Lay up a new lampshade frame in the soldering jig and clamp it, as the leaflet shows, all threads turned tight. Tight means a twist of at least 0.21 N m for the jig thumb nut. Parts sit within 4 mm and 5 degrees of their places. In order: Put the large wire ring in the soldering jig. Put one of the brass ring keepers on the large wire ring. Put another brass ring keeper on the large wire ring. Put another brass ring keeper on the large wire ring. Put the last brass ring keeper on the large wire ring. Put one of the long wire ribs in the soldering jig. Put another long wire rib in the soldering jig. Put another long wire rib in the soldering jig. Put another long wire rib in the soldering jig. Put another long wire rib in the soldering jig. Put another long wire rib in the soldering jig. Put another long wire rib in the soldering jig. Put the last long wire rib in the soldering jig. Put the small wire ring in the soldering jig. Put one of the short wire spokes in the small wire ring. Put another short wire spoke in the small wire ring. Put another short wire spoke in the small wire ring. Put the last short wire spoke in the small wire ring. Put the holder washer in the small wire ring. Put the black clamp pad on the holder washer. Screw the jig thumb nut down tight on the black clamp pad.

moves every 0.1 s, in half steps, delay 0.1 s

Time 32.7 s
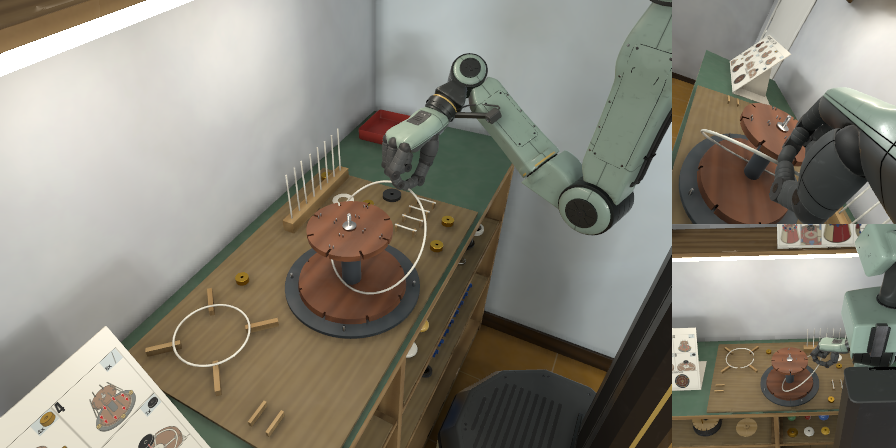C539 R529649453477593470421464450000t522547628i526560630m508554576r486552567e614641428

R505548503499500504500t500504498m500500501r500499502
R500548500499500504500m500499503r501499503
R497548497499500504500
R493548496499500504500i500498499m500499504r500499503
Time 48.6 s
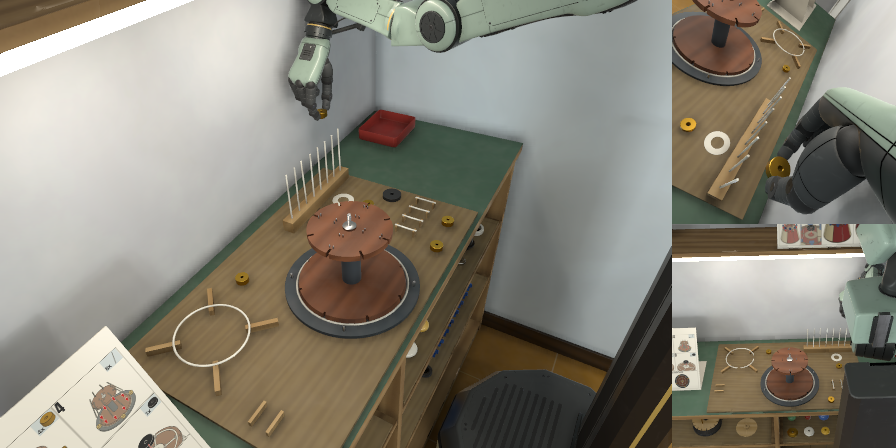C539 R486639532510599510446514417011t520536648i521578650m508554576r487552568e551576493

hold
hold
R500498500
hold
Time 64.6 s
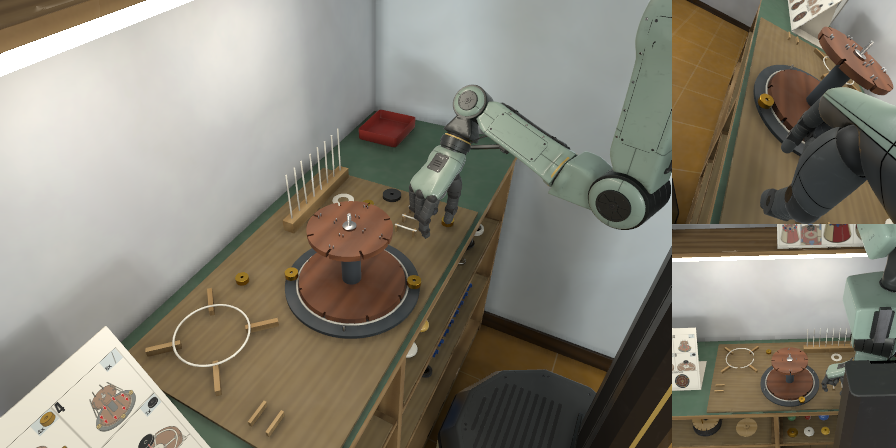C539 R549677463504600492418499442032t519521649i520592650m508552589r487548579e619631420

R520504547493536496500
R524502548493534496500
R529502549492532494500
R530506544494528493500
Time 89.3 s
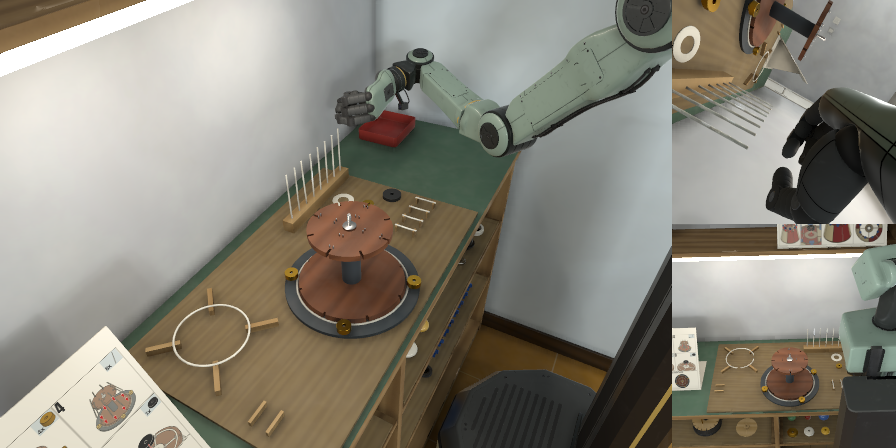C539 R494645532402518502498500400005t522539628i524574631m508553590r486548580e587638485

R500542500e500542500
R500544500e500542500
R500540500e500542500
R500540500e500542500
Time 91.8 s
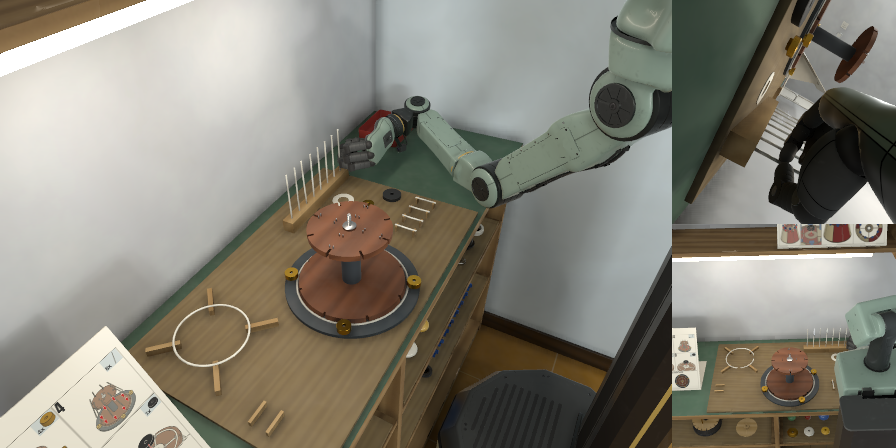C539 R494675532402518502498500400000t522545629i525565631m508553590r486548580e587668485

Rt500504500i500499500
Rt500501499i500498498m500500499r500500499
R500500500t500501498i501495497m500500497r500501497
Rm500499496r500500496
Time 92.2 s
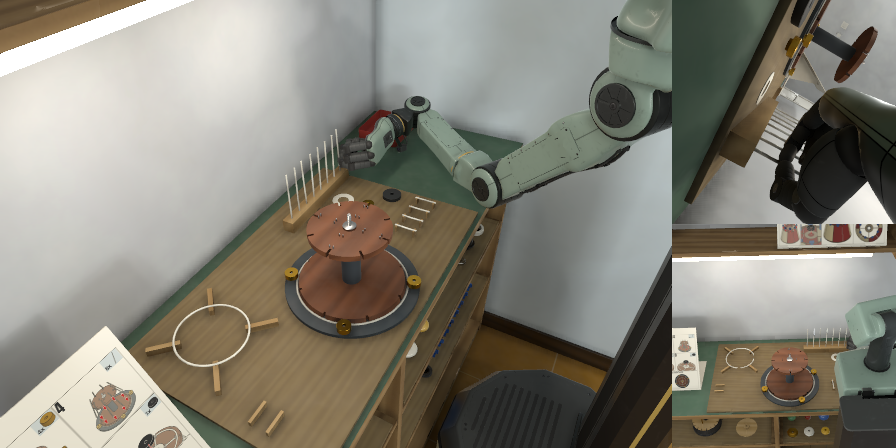C539 R494675532402518502498500400000t522547628i525564631m508553589r486548579e587668485

Rt501503499m500500496
Rt501504499i501496498m500500496r500500497
Rt501504498m500500496r500500497
Rt501505498i501495497m500500496r500500497
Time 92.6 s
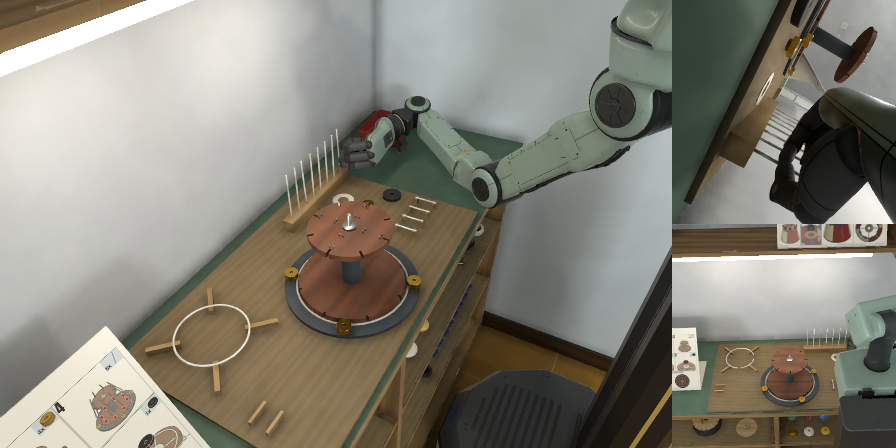C539 R494675532402518502498500400000t522547628i525563631m508553583r486549575e587668485

Ri501494497m500500496r500501497
Rm500500496r500501497
hold
Rm500501497r500501497
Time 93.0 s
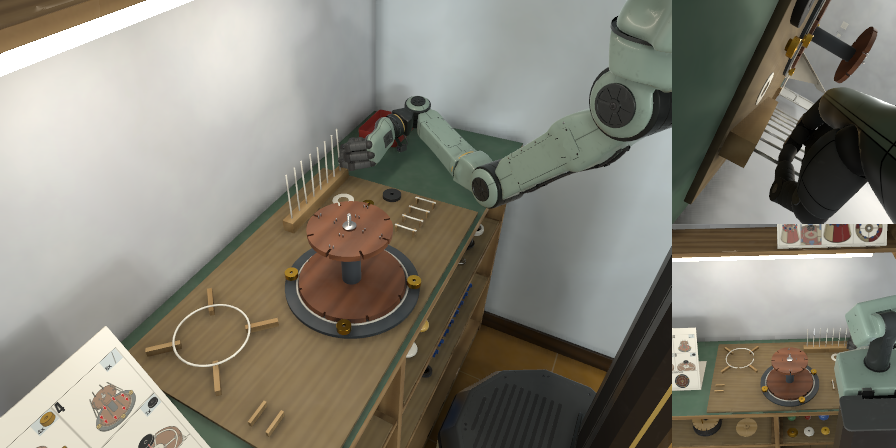C539 R494675532402518502498500400000t522547628i525563631m508552579r486549571e587668485

hold
R500498500
R502492500m500501499r500501498
R502472500
R503454495502500500500
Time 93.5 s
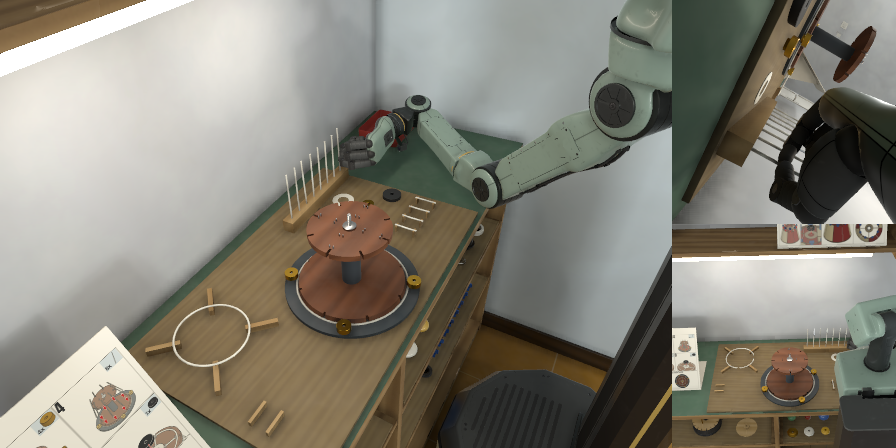C539 R494673532402518502498500400000t522547629i525563631m508554576r486551568e587668485

R506448482504500499500
R510452465506500499500
R513466435512496499500
R513484410516490500500
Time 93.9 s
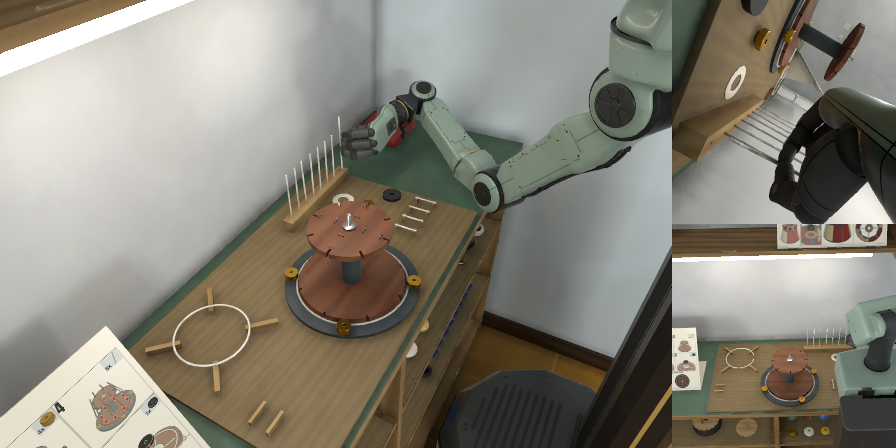C539 R496663524402520502499505400000t522547629i525563631m508554576r486551567e588672480

R507500397516486500500
R501510395515482501500
R492518395513478501500
R489524396511476501500
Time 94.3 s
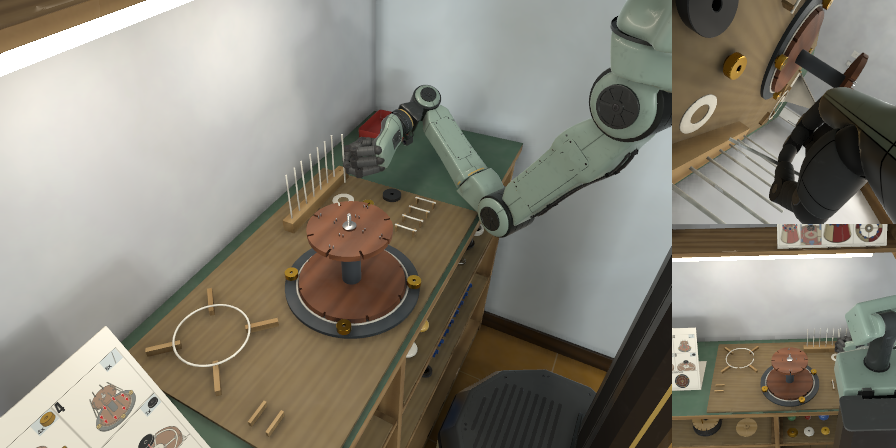C539 R497664501402520493510517402000t522547629i525563631m508554576r486551567e589679468

R485524397509478502500
R485520397506478500500
R487516396506480500500
R487512398506482500500
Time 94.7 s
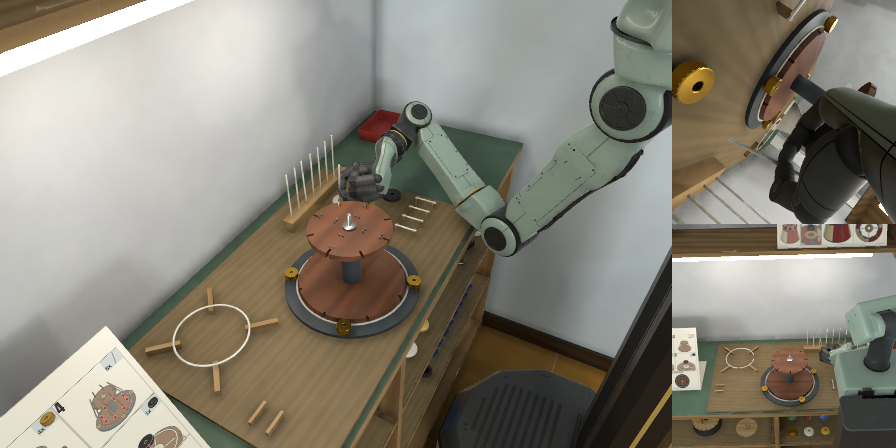C539 R494669478404520480525524406000t522547629i525563631m508554576r486551567e589683457

R490506410504486501500
R496504425502490501500
R503510444500494502500
R505516462500496502500
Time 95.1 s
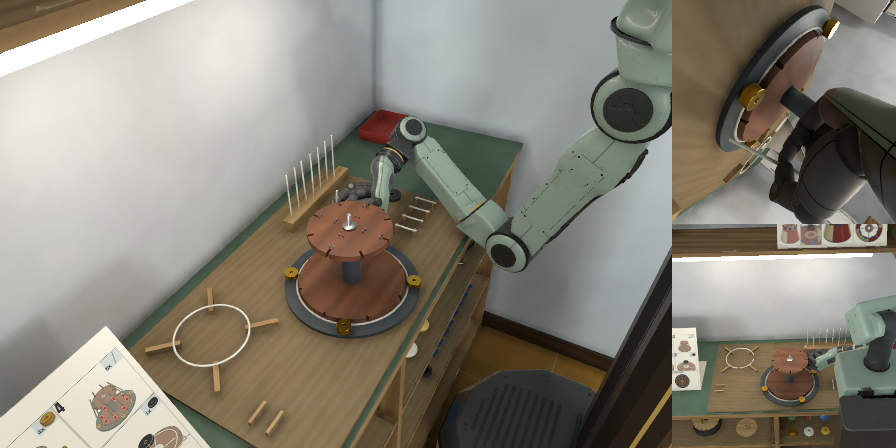C539 R493670460406520474531526409000t522547629i525563631m508554576r486551567e591686449

R503512481
hold
R500500500
hold
R500500500500498498500
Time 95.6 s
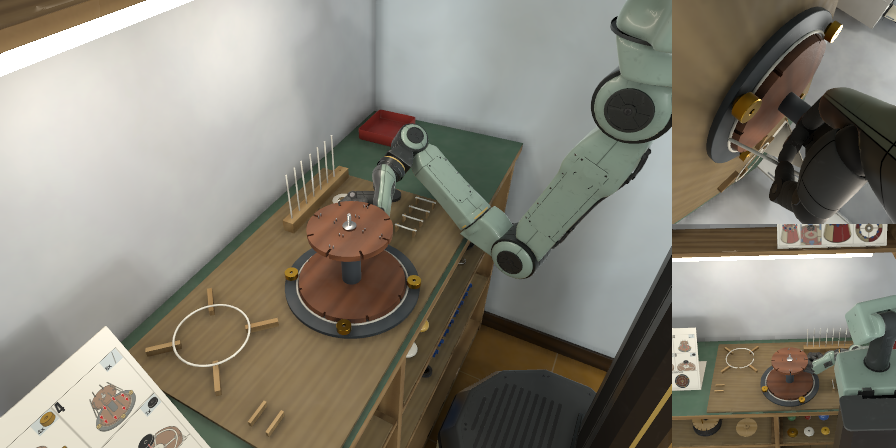C539 R493672458406520473532527409000t522547629i525563631m508554576r486551567e592687448

R499498496499494496500
R499496494497490495500
R500498492497492497500
R501498489500494498500
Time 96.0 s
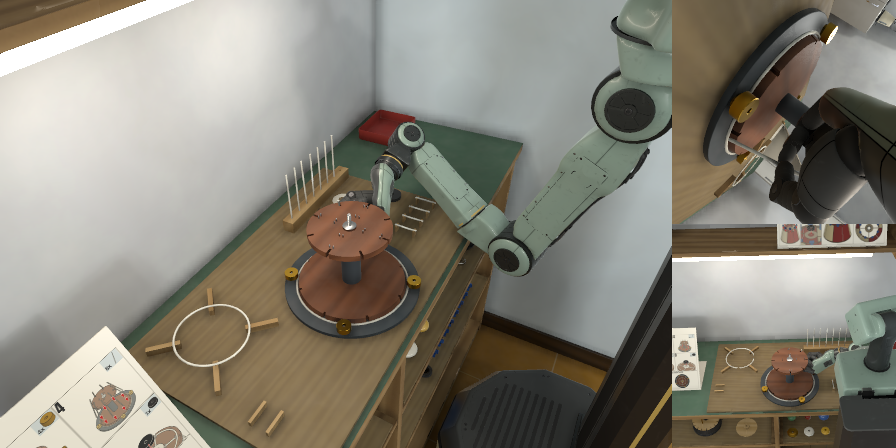C539 R493671457408522468537524410000t522547629i525563631m508554576r486551567e590686449

R503500487
R503502487
R502506493
R500510500
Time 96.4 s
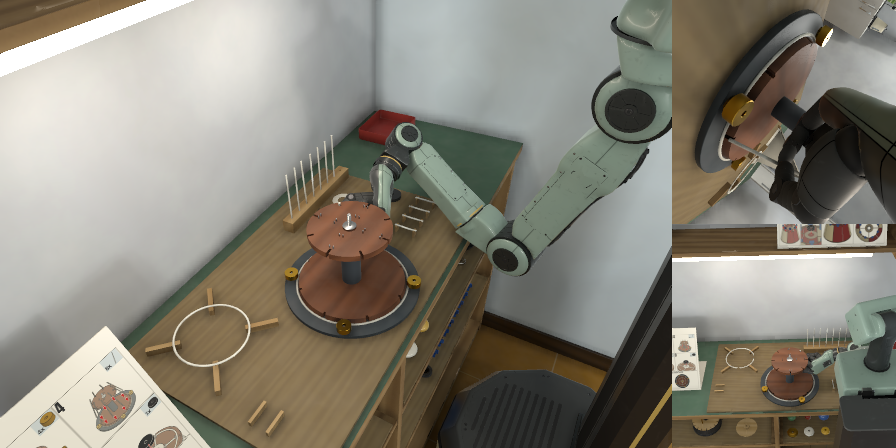C539 R494672454408522466539524411000t522546629i525563631m508554576r486551567e590686448

hold
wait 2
Rt500503499i500497499
Rt500501500i500499500
Rt500499500i500501500
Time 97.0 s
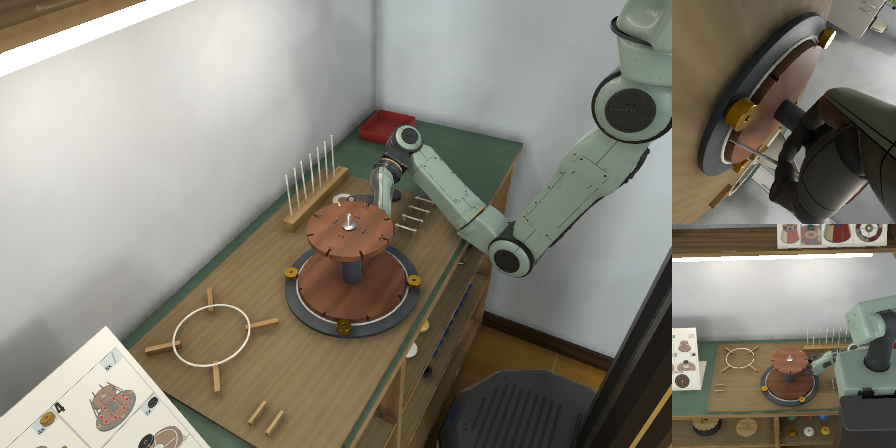C539 R494673454409522466539524411000t522546629i525563631m508554576r486551567e591686448

hold
Rt500498500i500502500
Rt500498500i500502500
Rt500495500i499506500m500500501r500500501
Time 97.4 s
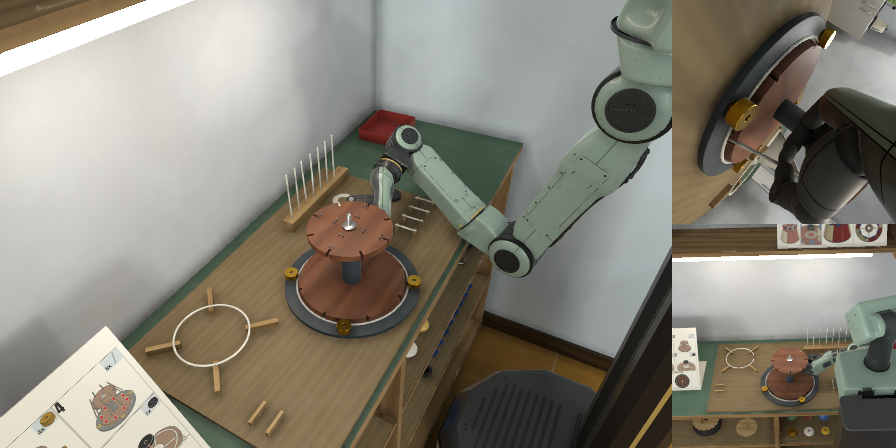C539 R494673454408522466539524411000t522545629i525564631m508554576r486551567e591686448

Rt500493500i499509500m500499506r500498506
Rm500498509r500499506
Rt500498500m500498509r500499506
Rm500500507r500499506
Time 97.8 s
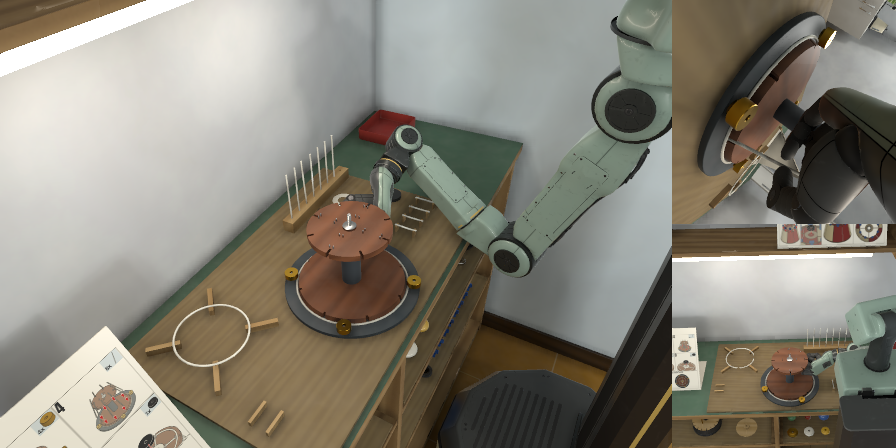C539 R494673454409522466539524411005t522538629i524573631m508553583r486550573e591686448

Rr500499506
Rm500500503
hold
R509500504
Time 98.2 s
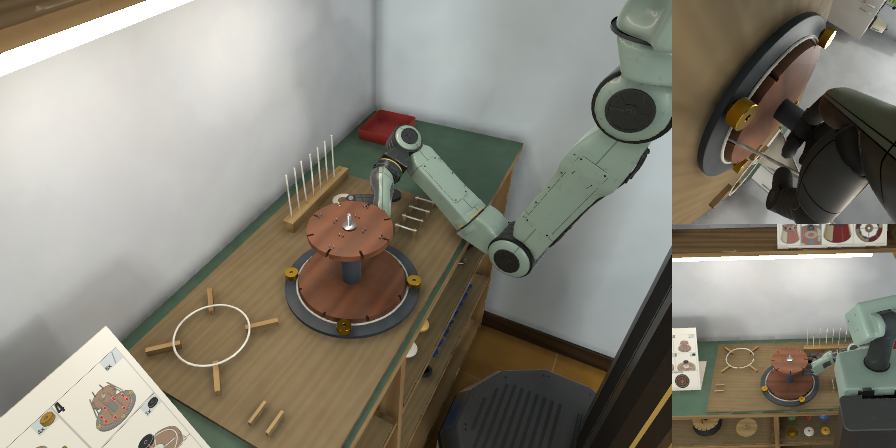C539 R494673454409522466539524411005t522539629i524573631m508552589r486549579e591686448

R525500510
R532500529498506500500
R524502556499514502500
R513504577499520502500
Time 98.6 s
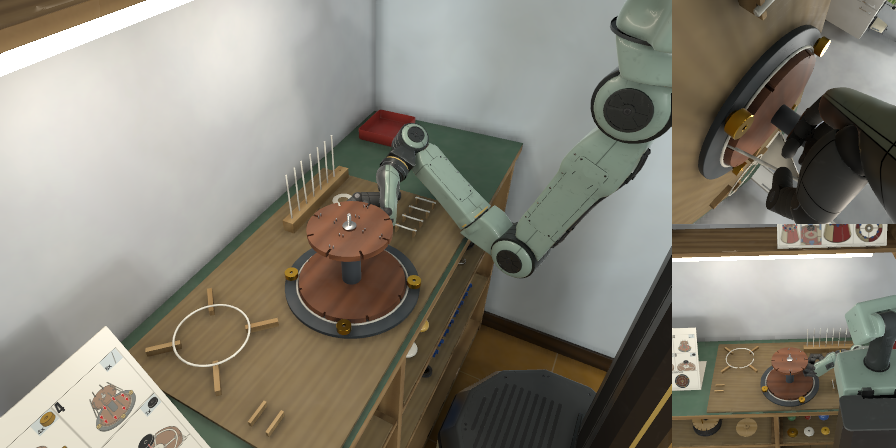C539 R499673459407522469536524410004t522539629i524574631m508552589r486549579e594687449

R504504590499524502500
R499504597496524501500
R498504599496524499500
R496502600495522497500
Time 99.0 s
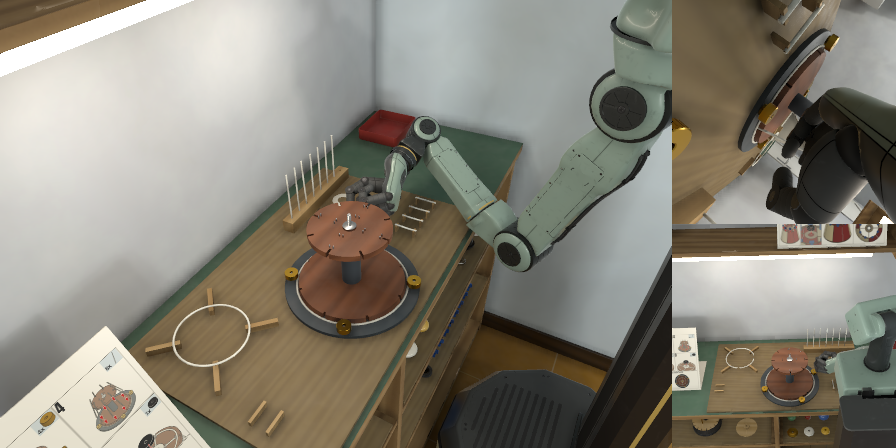C539 R499674480403520485520522404004t522539629i524574631m508552589r486549579e594685455

R496500600491520498500
R496500602489516497500
R499502603487514497500
R498504601484514500500
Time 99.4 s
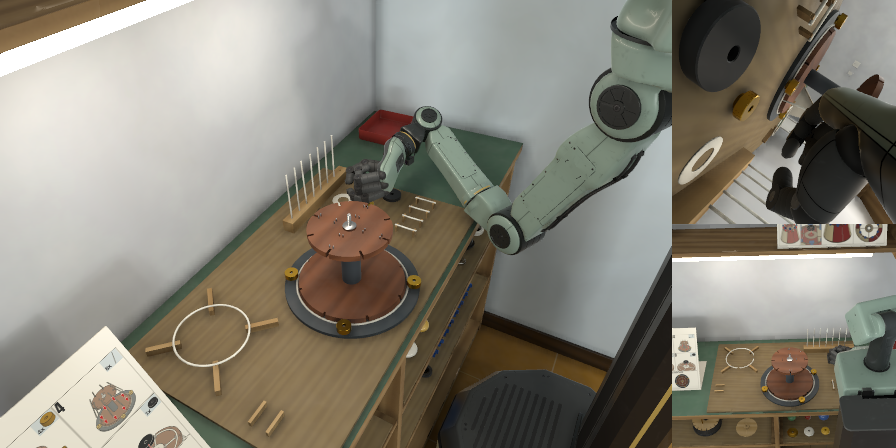C539 R499674502402521495508514401004t522539629i524574631m508552589r486549579e592680467

R498506599480512503500
R490506583484510502500
R474504554490508502500
R461504526494506501500
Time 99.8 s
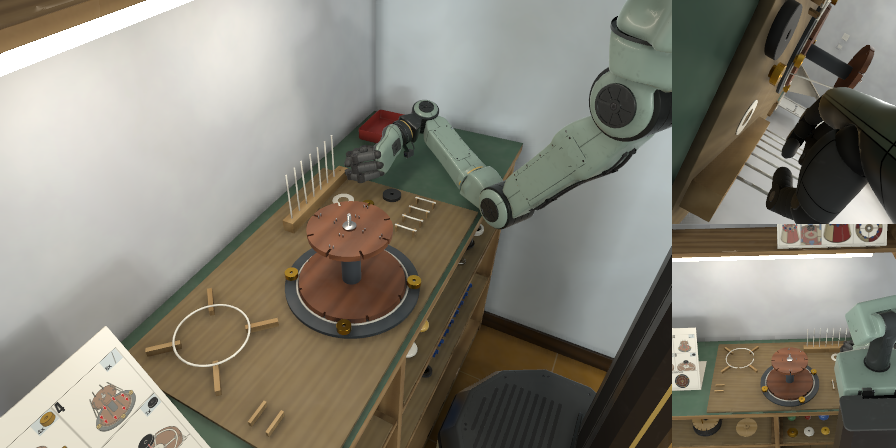C539 R497675522402519500500501400004t522539629i524574631m508552589r486549579e589674478

R459502508
R469500499
R485498499
hold
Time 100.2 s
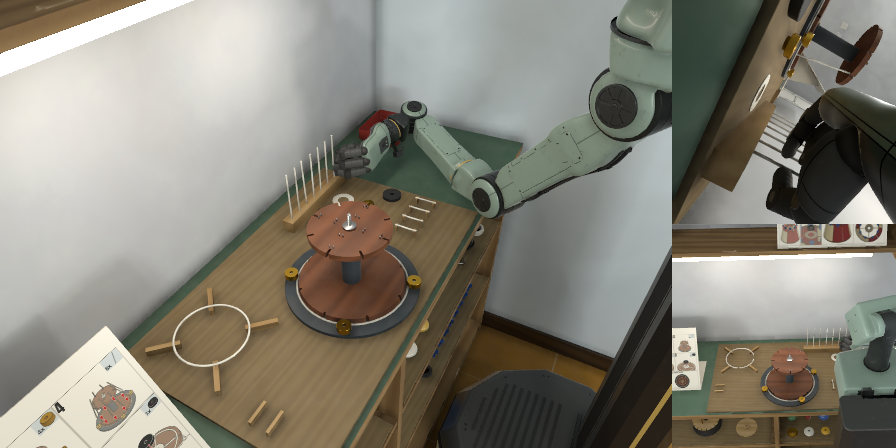C539 R490676524402518501499500400004t522539629i524574631m508552589r486549579e586672480

hold
hold
Rt500503500i500496500
Rt500505500i500494500
hold
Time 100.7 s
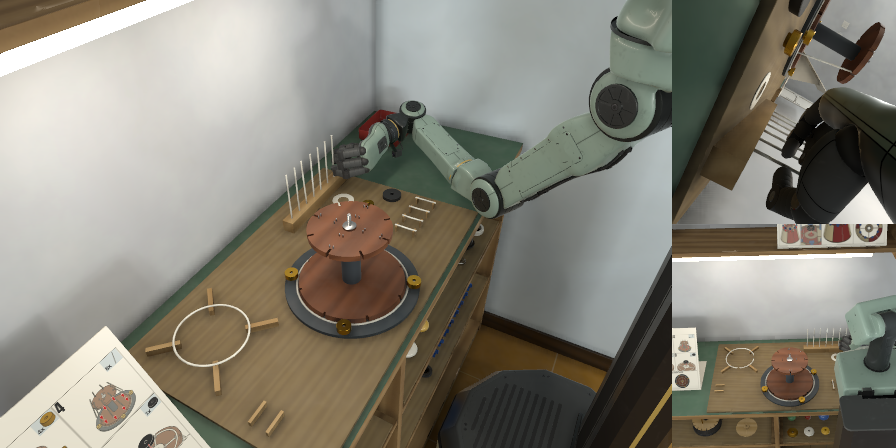C539 R490675525402518502498500400002t522540629i524572631m508552589r486549579e586672480

Rt500504500i501494499
Rt500503500i501494499
Rt500503500
Rt500504500i500497500
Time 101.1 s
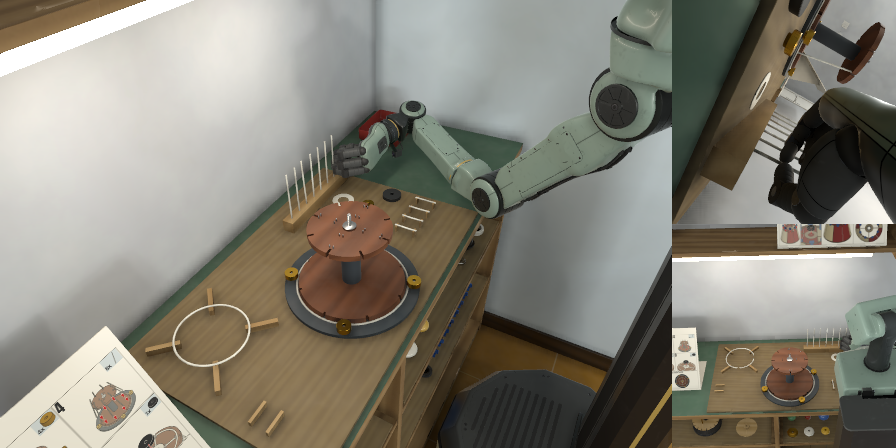C539 R490675525402518502498500400000t522545629i525564631m508552589r486549579e586672480

Rt500504500i500500501
Rt500501499i500498499
Rt501502498i501496498m500500498r500500498
Ri501496497m500500496r500500496
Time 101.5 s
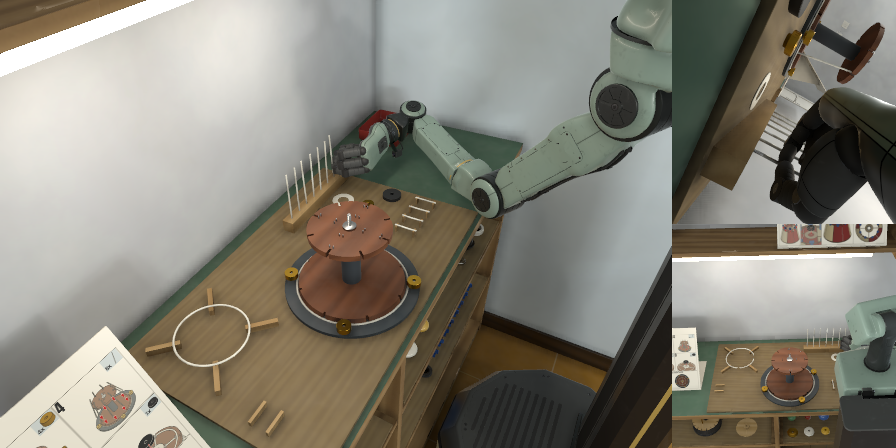C539 R490675525402518502498500400000t522547629i525564631m508552589r486549579e586672480

Rt501504498i501495497
Ri501495497m500500496r500500497
Rt500505498i501494497m500500496r500500497
Rm500500496r500500497
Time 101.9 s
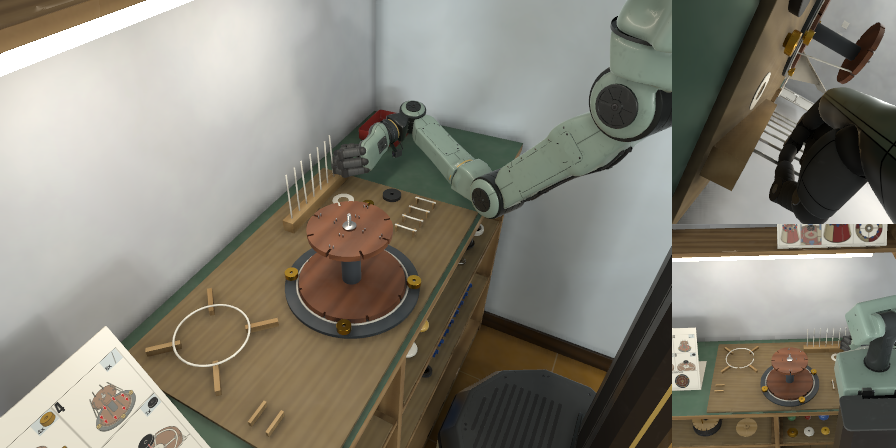C539 R490675525402518501498500400000t522547629i525563631m508552585r486549575e586672480

Rt500506497m500500496r500501497
Rm500500496r500501497
hold
R500500500m500500497r500501497
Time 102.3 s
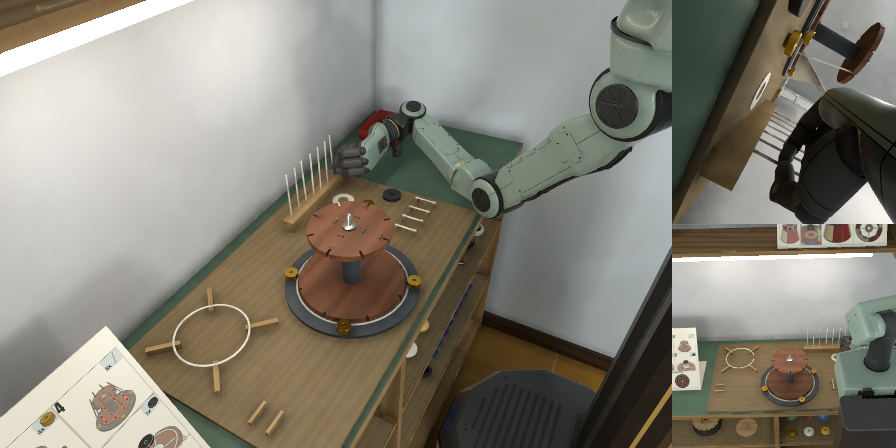C539 R490675524402518501498500400000t522547629i525563631m508552579r486550571e586672480

R501498498
R503484497m500501498r500501498
R502460500
R504448493
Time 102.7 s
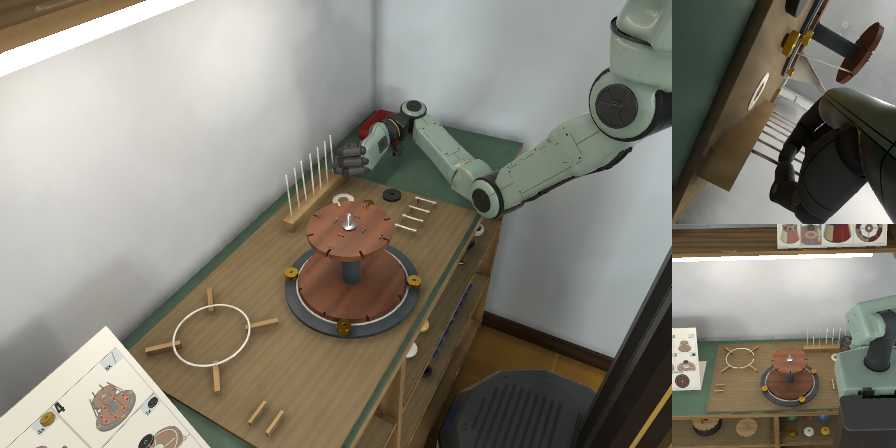C539 R490673524402518502498500400000t522547629i525563631m508553577r486551568e586672480

R514450480503500497500
R525462459504498493500
R533476434506498492500
R539488416509498494500
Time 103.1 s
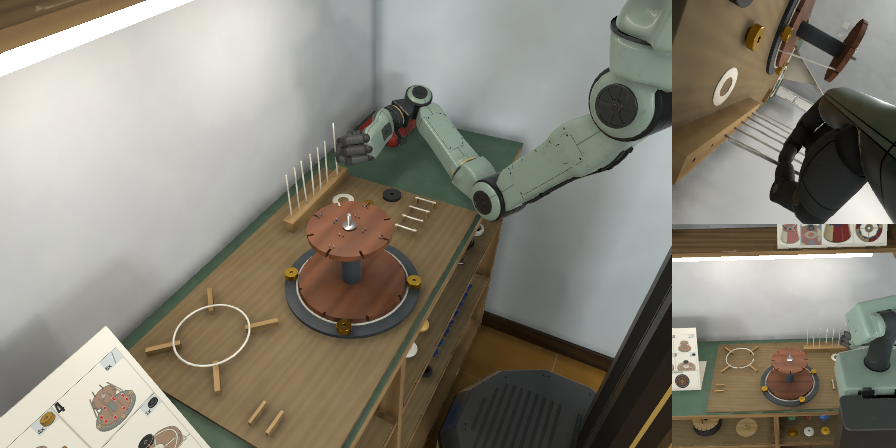C539 R494663518403522502499502400000t522547629i525563631m508553576r486551568e588675475

R542500405509498496500
R544506403508496498500
R546508402508496498500
R546506404510496498500
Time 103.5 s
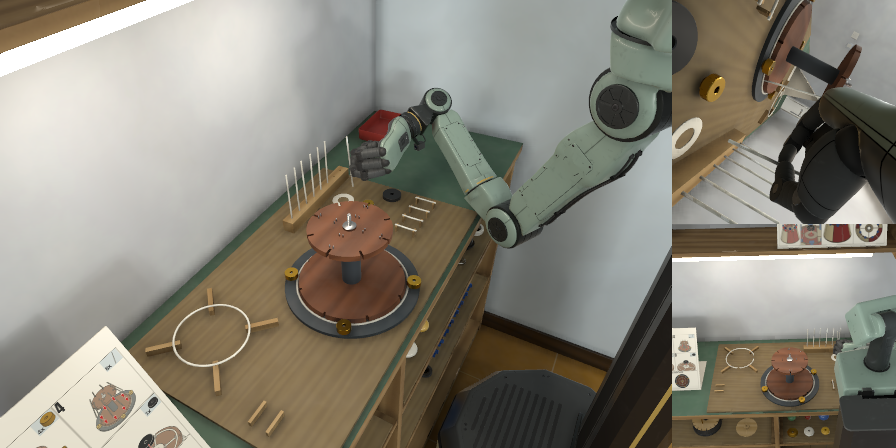C539 R504663497403526503499510400000t522547629i525563631m508553576r486551568e596684459

R548502404510496498500
R545500400510498498500
R537504398511498495500
R523514402509498496500
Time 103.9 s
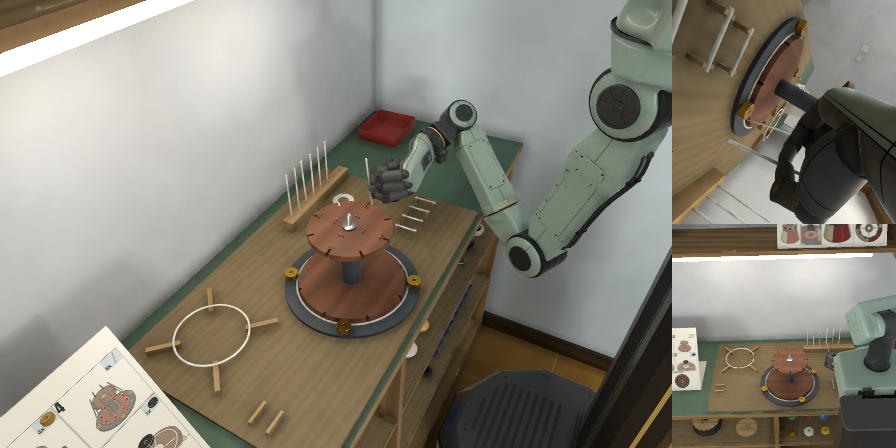C539 R514664476404528505500518402000t522547629i525563631m508553576r486551568e604690442

R506526410507498496500
R492532426503498497500
R485530448
R486524468500498500500
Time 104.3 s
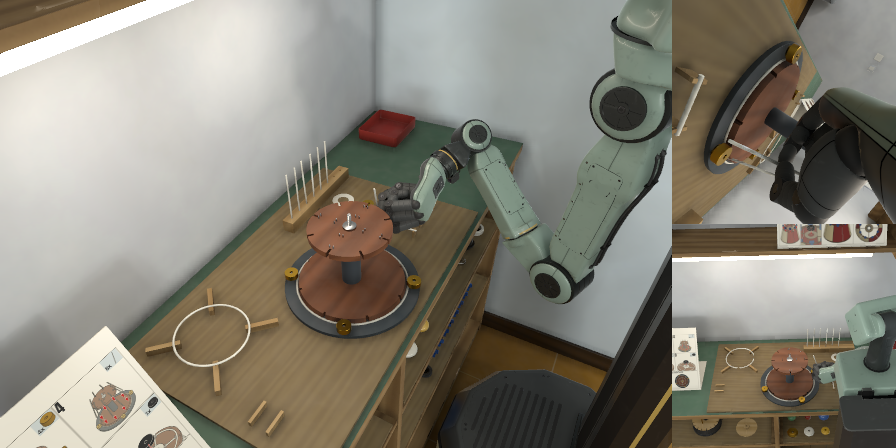C539 R514669458405530507501523403000t522547629i525563631m508553576r486551568e612691430

R492512485t501505498i501493496m500501499r500501499
hold
hold
hold
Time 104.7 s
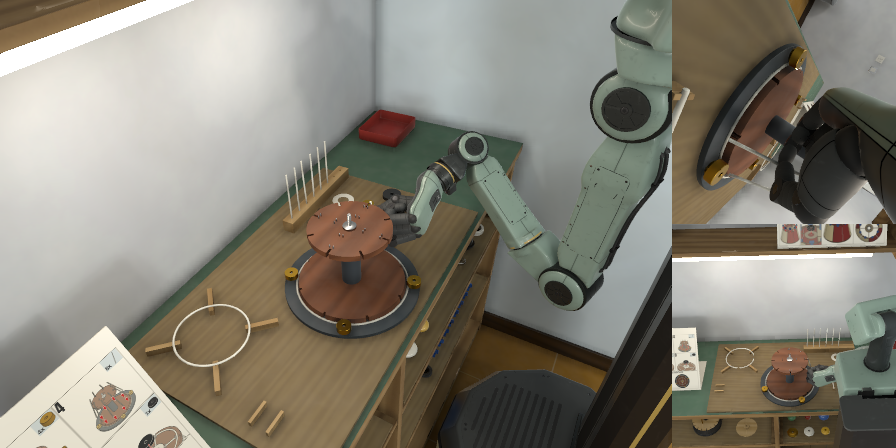C539 R513672455405530506501523403000t522546629i525563631m508554576r486552567e613691428

R495498495498500499500
R491498490495500497500
R490498486496500499500
R493500487
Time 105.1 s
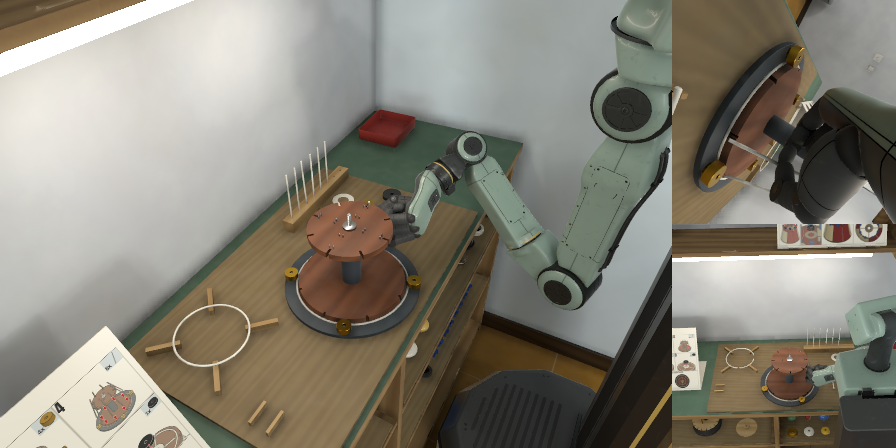C539 R512672454405532505502521402000t522546629i525563631m508554575r486552567e612691429

R496506493
R500512498
hold
hold
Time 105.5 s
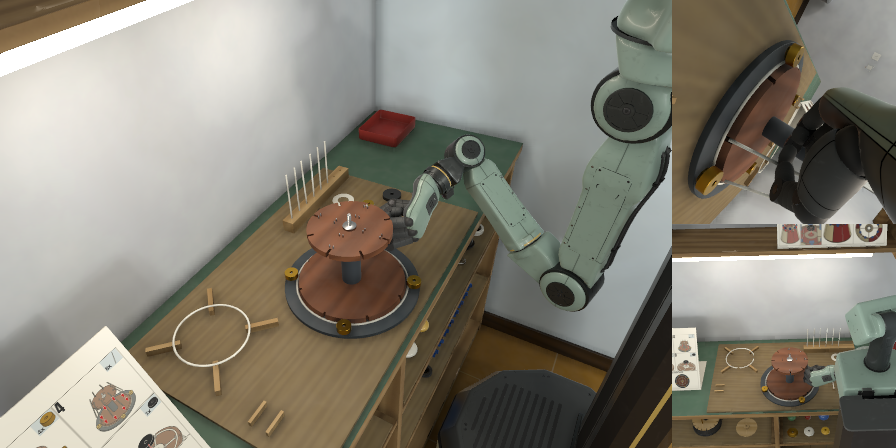C539 R511673452405531505501520402000t522546629i525563631m508554575r486552567e614691427

hold
Rt501503499i501497498
Rt500501500i500499500
Rt500499500i500501500
hold
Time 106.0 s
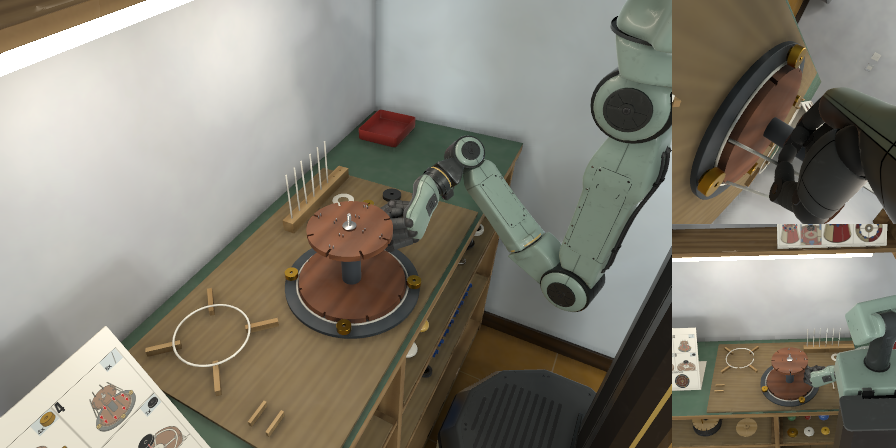C539 R511673452405531505501520402000t522546629i525563631m508554575r486552567e614691427

Rt500498500i500502500
Rt500497500i499505500m500499503r500499503
Rt500494500i499508500m500499507r500499506
Rt500493500i499509500m500500508r500499506
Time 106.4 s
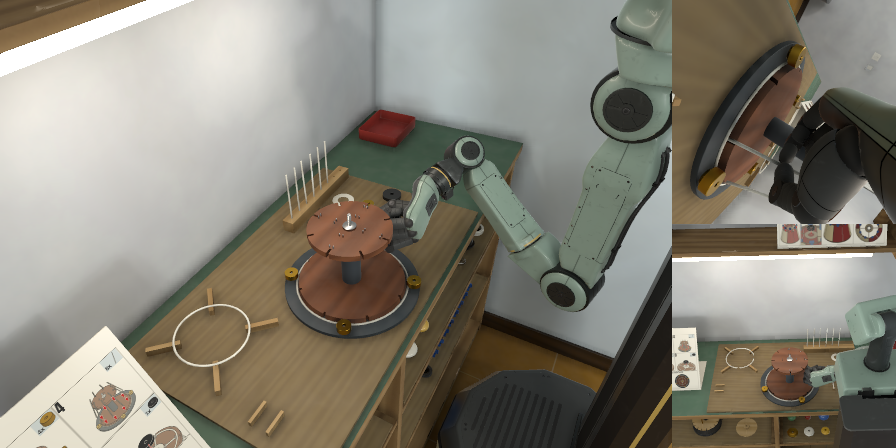C539 R511673452405531505501520402000t522543629i524568631m508553578r486551570e613691428

Rt500495500m500500507r500499507
Rt500499500m499500507r500499505
Rm499499506r500498505
hold
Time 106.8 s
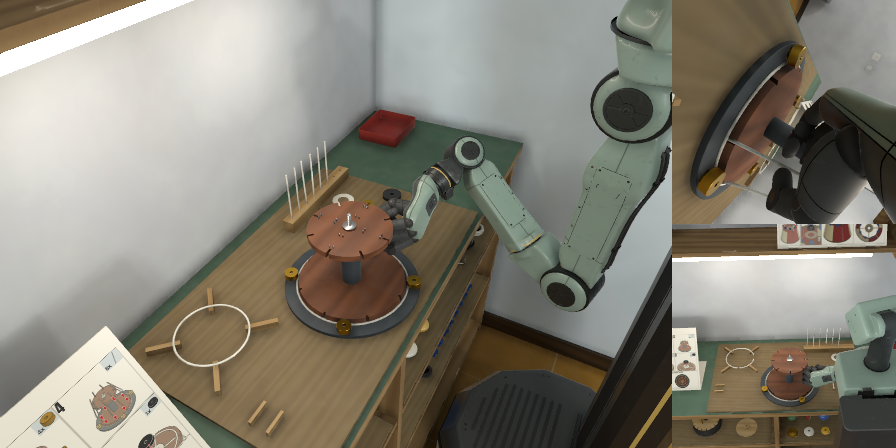C539 R511673452405531505501520402005t522539629i524574631m508553588r486550577e613691428

Rr500499502
hold
R510498500
R529496499
R537496518
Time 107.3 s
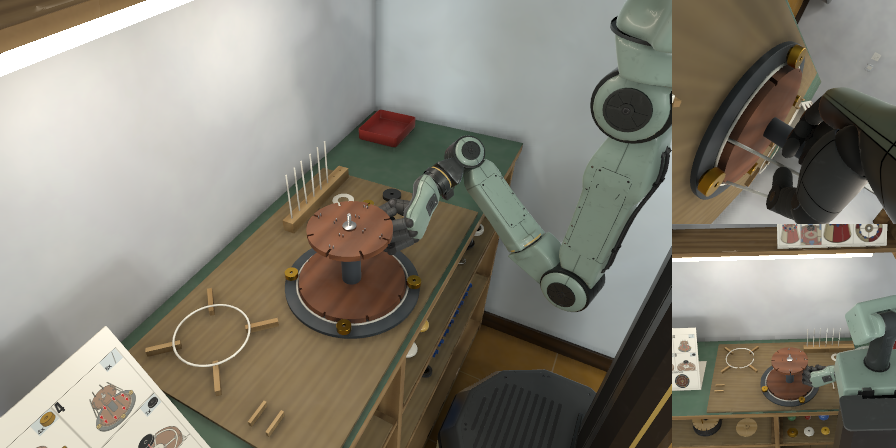C539 R513673452405531505501520402005t522539629i524574631m508552589r486549579e615691426

R531498550496496501500
R512500580494494501500
R490502599494494501500
R471502606492496502500i500499499
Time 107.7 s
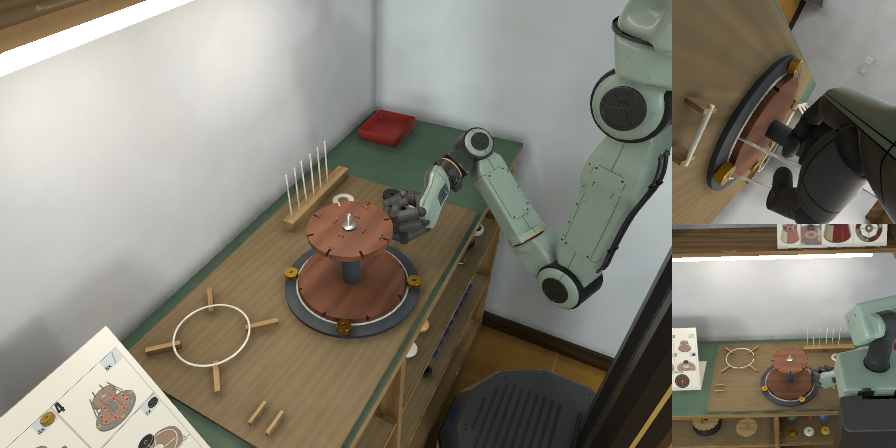C539 R518672464405530501504517402005t522539629i524574631m508552589r486549579e609691436

R462500602492498502500
R456500597493500504500
R452500596493502504500
R449502595493502504500
